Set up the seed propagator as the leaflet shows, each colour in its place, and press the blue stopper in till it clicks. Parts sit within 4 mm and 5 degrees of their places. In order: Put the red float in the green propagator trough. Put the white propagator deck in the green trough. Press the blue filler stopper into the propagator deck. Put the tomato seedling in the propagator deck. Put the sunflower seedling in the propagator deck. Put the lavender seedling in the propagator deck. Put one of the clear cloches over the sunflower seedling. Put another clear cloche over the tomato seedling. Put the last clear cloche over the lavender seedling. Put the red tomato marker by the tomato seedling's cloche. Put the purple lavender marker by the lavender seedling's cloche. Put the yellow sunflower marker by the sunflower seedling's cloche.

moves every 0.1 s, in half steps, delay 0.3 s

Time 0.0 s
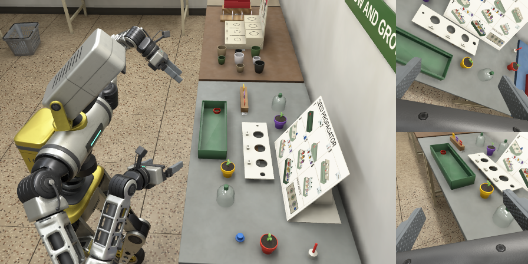C541 R475706448547539579588472462110e425729353 L485674528572567483507469405110e405675584

hold
R503500495500502500500
R507500486501506503492
R515500467501512506500
R521502447502518508491
R525502427502524511500
R529502411501530513491
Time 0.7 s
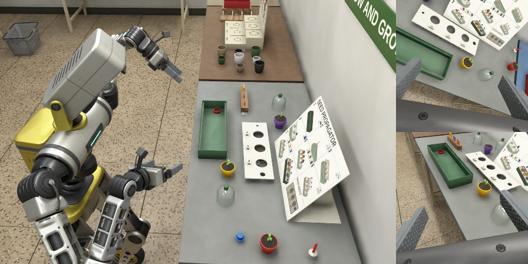C541 R476706446549540578587473459102e424729353 L485674528572567483507468405110e405675584

R529502404503532514500
R525502401503532514490
R521502401502534516500
R518502401502534516491
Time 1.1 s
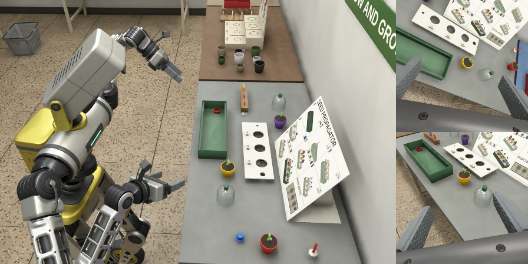C541 R482707426561544566578482440084e412724343 L485674528572567483507468405110e405675584

R516502405502534516500
R516502405501534513491
R517504403501534513500
R520504402502534516491
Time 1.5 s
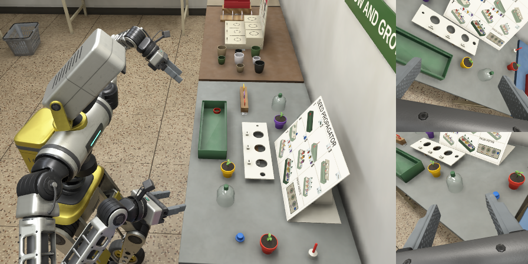C541 R485707407569550552564491424065e403718337 L485674528572567483507468405110e405675584

R521502401502534516500
R521502401502534516491
R521502401503534514500
R521502401503534514494
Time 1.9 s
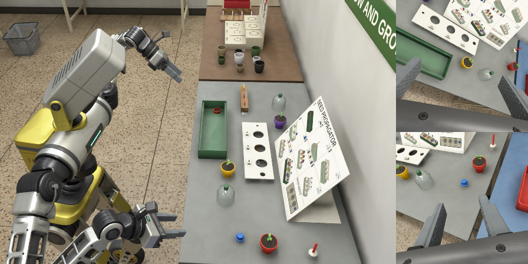C541 R490708383575558532540499409047e393709332 L485674528572567483507468405110e404675584

R517504410501530513500
R515502424499526512500
R511502445501520510500
R507502464501512506500
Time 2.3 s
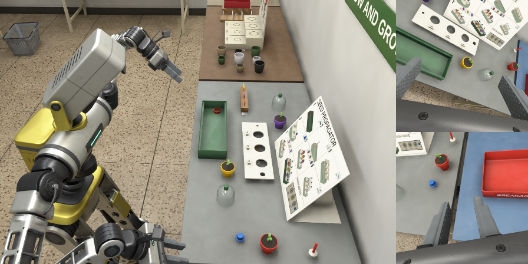C541 R493708364575564517519504402032e392705331 L485674528572567483507468405110e405675584

R503502481499506502500
R500500493499504502497
R500498500500502500497
hold
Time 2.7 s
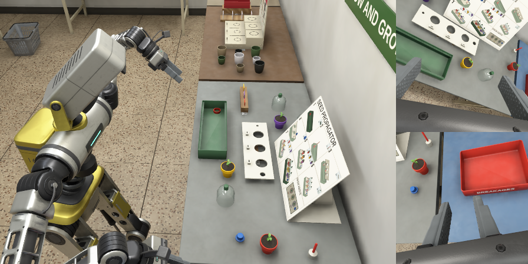C541 R495709353572569509507505400032e393703330 L485674528572567483507469405110e405675584

hold
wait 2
B500500505
B500500512
B500500521
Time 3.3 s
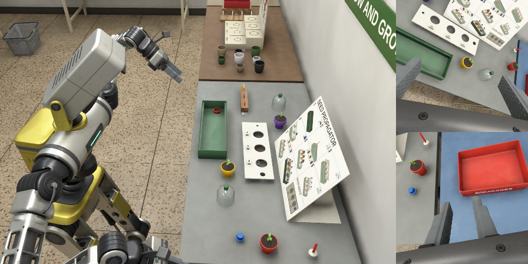C541 R495708352572569507505505400029e394703330 L485674528572567483507469405110e405675584

R502500501 B500500529
L499500502 B500500537
B500500544
B500500551
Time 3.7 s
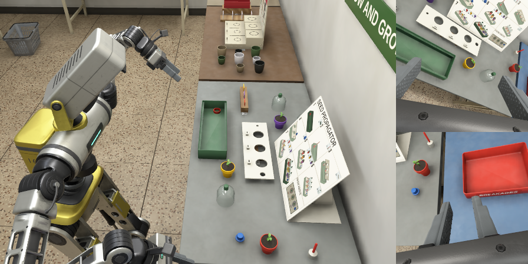C541 R499708356572569510509505401029e398703330 L483674531573567485510469406110e400675584

R501500503 B500500557
B500500562
R499500502500498500500 L499500502 B500500567
R500500500 B500500572
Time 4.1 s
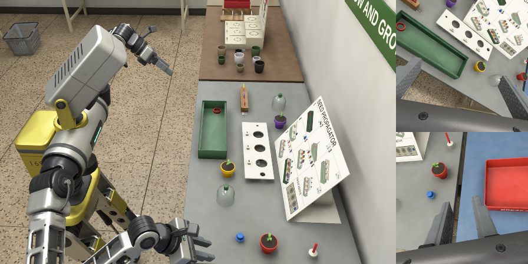C541 R512709371570569519522505403029e415703332 L472674542574567495522469408110e383675584

B500500576
B500500578
B500500580
B500500582
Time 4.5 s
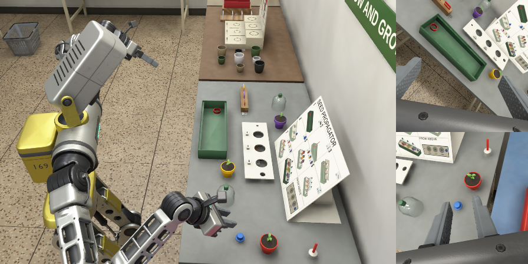C541 R527709397564569534542505409029e440703340 L453674557574567510541468414110e358675580

B500500582
B500500581
B500500580
B500500578
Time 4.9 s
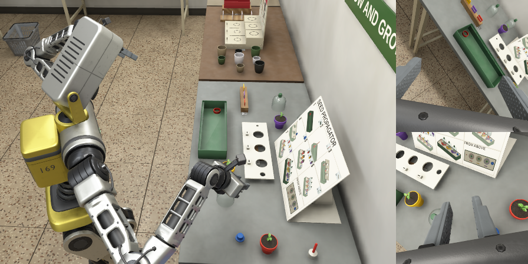C541 R538709432554569548563505422029e468703355 L427674569569567528560468427110e329675568

B500500574
B500500570
B500500566
B500500561
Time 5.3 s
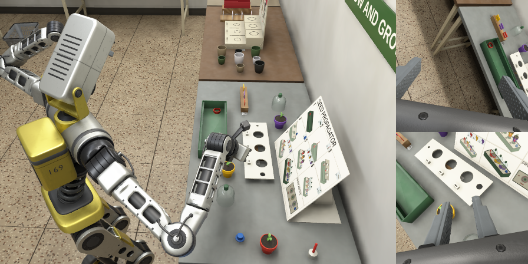C541 R539709473539569561581505442029e495703383 L396674575559567546578468446110e300675544

B500500555
B500500548
B500500541
R501500498 B500500534
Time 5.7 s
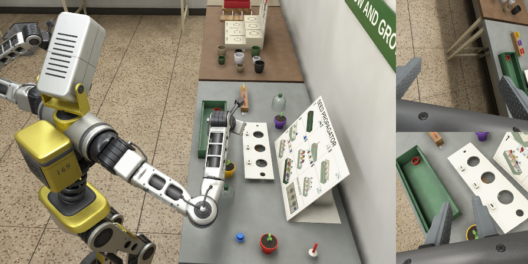C541 R535709499528569567590505457029e506703399 L376674574550567555586468460110e288675530

L502500501 B500500526
B500500518
R501500498 B500500510
R501500498500502500500 L503500499 B502500503
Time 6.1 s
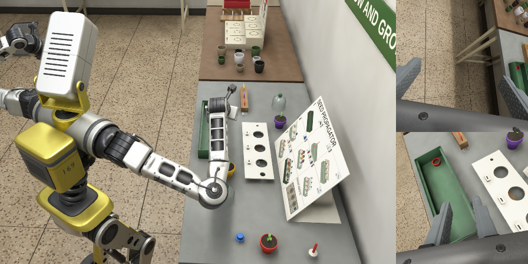C541 R528709517519569570595505470029e512703414 L361674571542567561591468472110e280675515

B510500500
B521500500
B532500500
B542500500
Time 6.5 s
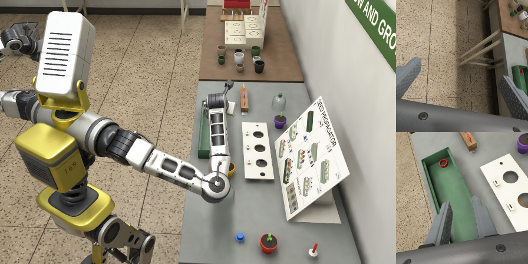C541 R526708522517569571596505472029e515703419 L357674570540567563592468475110e279675514

B551500500
B558500500
B563500500
B565500500
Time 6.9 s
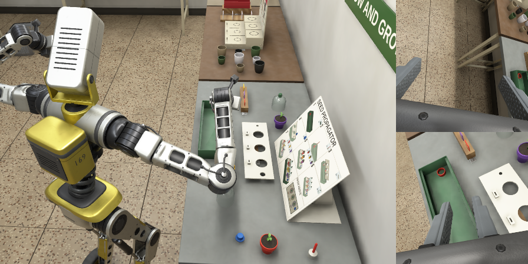C541 R533708532517569571596505472029e520703429 L364674580540567563592468475110e284675523

B565500500
B563500500
B559500500
B554500500
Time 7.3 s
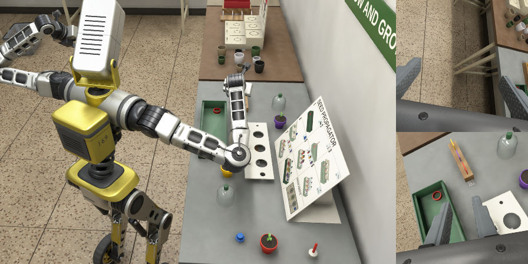C541 R547709556517569571596505472029e534703452 L378674604540567563592469475110e298675547

B546500500
L498500499 B537500500
R498498496 B526500500
B515500500
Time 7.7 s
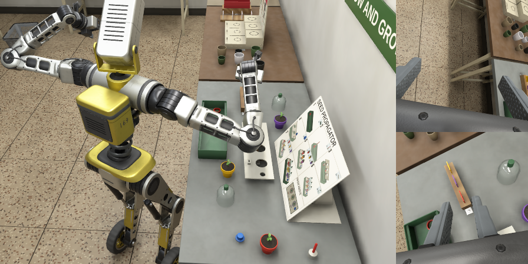C541 R560709579517569571596505472029e548703475 L392674627540567563592469475110e312675569

B504500498
B499500492
B499500483
B500500472
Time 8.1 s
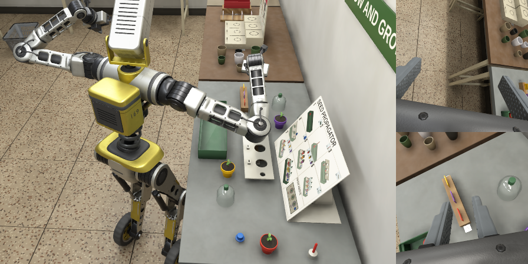C541 R567709589517569570596505472029e554703486 L398674638540567562592469475110e318675580

R503502499 L503500502 B501500462
B501500453
B501500445
B500500437
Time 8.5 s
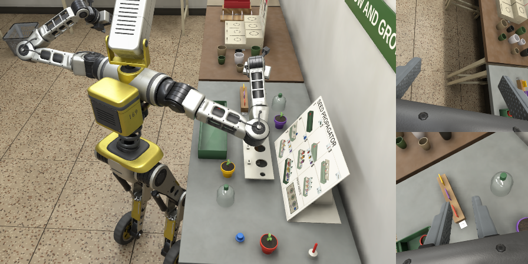C541 R570709580521569569594505466029e550703475 L405674639544567560590468469110e323675589

R501500498 L503500499 B500500431
B500500427
B500500424
B500500422
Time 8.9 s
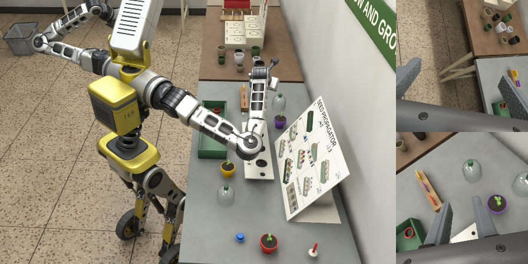C541 R577709559531569565588505452029e543703460 L422674642552567553584468456110e332674603

B500500421
L500500500 B500500421
B500500424
B500500428
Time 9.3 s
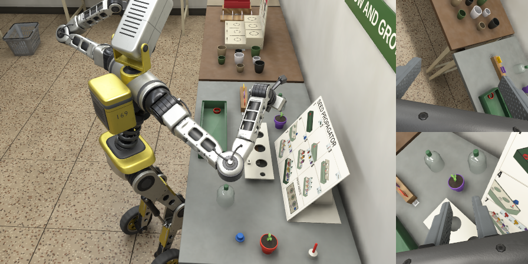C541 R581708524546569557575505434029e524703436 L449674641563567539572469438110e353674624

B500500433
B500500438
B500500446
B500500454
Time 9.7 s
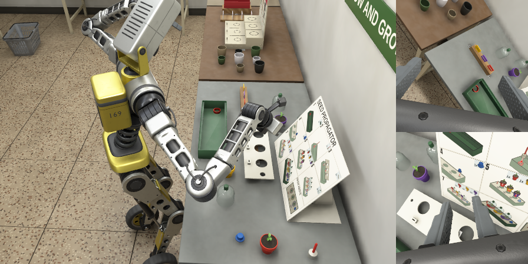C541 R576709490558569544557505418029e501703417 L476674634570567523556469423110e378674640

R501500503 L497500501 B500500463
B500500473
L499500502 B500500484
R502500501 L499500502 B500500493
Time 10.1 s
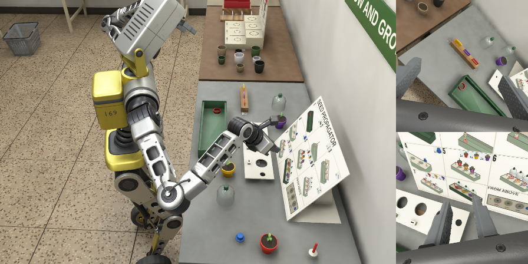C541 R568709466564569534542505410029e481703407 L493674625573567511542469415110e398674648

L499500502
hold
hold
hold
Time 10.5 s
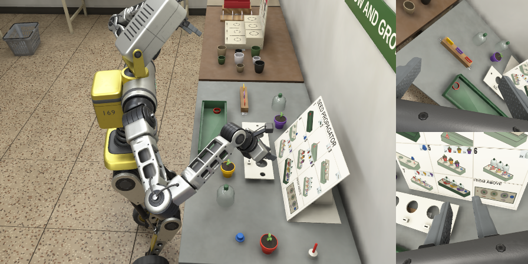C541 R564709459566569530537505407029e475703405 L499674622574567507537469412110e404675649

R503504492499502502500
R508510481501506503500
R516518465499512504500
R522524450497516508500
R529532435498522511500
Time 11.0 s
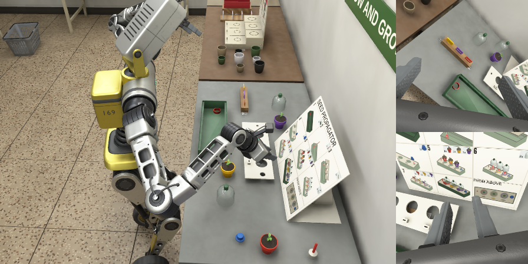C541 R565709458566569530537505407029e475703405 L498674622574567507537468412110e404675649

R534538421497526512500
R535542415498528513500
R536544414498528513500
R537544416497528512500
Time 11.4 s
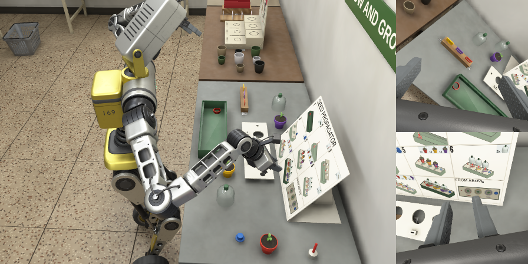C541 R570715445565574519522506403029e475703405 L498674622574567507537468412110e404675649

R537544416496530514500
R536542414496530514500
R535542412497528512500
R535542415497528512500
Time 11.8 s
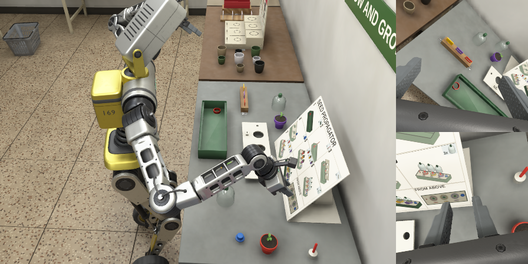C541 R577724429560580507503506400029e478705407 L498674622574567507537468412110e404675649

R534542421497528512500
R529538435498524511500
R526534450497518508500
R520526470
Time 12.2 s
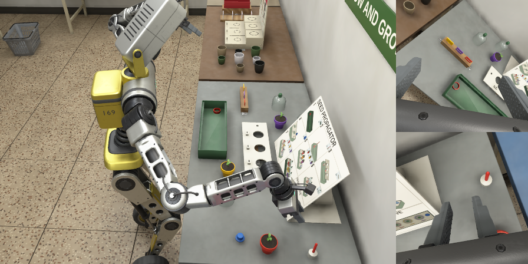C541 R584733410551586493481503402029e487707412 L498674622574567507537468412110e404675649

R513518487
R505508496
R501502498
hold
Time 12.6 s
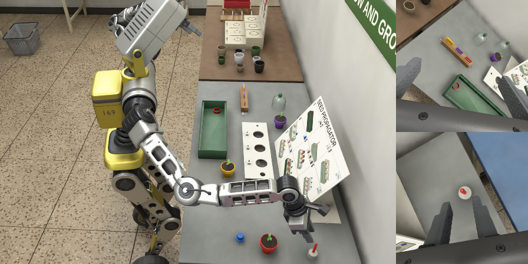C541 R590741399544589486469500405029e495707417 L498674622574567507537469412110e404675649

R500500500
R502502501
R506508499
R508514498
R514524497
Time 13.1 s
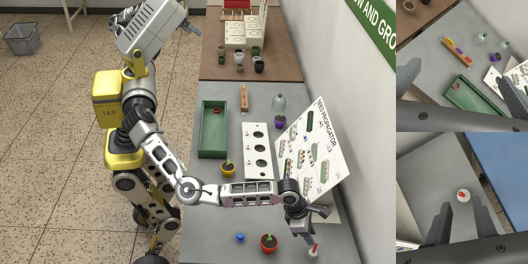C541 R590742398545588485469500405029e496707418 L498674622574567507537469412110e404675649

R518530498
R518532498500502500500
R515528496
R512522496500500500500
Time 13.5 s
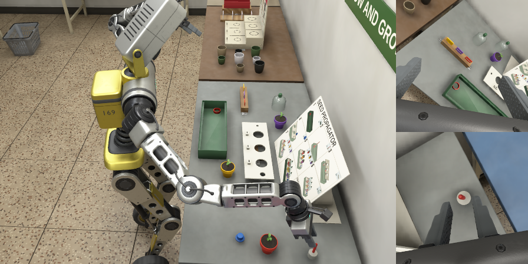C541 R592745398545588485469500405029e498707420 L498674622574567507537468412110e404675649

R509518497
hold
hold
R500500500
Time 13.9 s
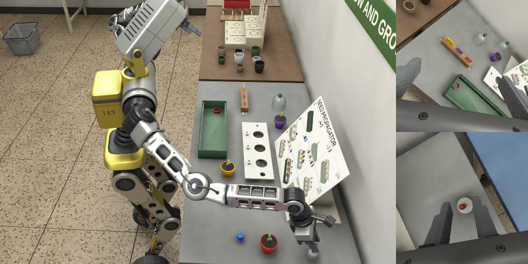C541 R596751397544588485468500405029e502708423 L498674622574567507537469412110e404675649

R500502500500500500471
hold
hold
hold
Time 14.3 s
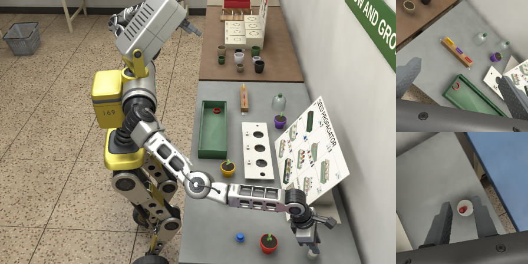C541 R596752397544588485468500405029e502707424 L498674622574567507537468412110e404675649

hold
hold
R499490502
R498478503
R490462515
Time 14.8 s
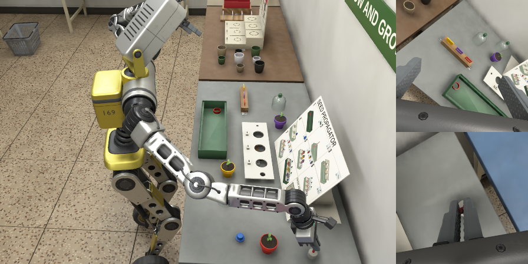C541 R596753397544588485468500405007e503708424 L498674622574567507537469412110e404675649

R480452533500498500500
R468452555500490500500
R457458575500482500500e458514469
R451468587502476501500
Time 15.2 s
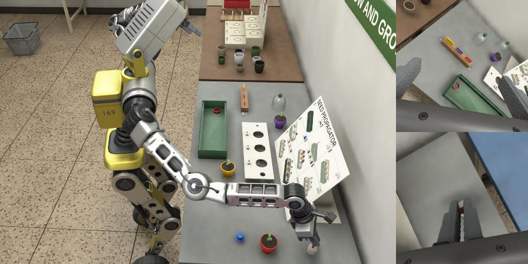C541 R595747399545588485468500405007e501707423 L498674622574567507537469412110e404675649

R449476594502474501500
R448484595502476501500
R446490594502476501500
R446492594502476501500
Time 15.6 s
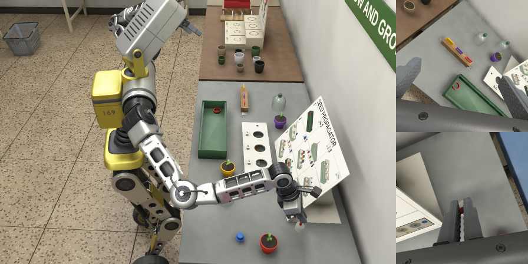C541 R584738419547588493484500401007e490709415 L498674622574567507537469412110e404675649

R448494595500478500500
R448496595500478500500
R446498594502478501500
R446496594502478501500
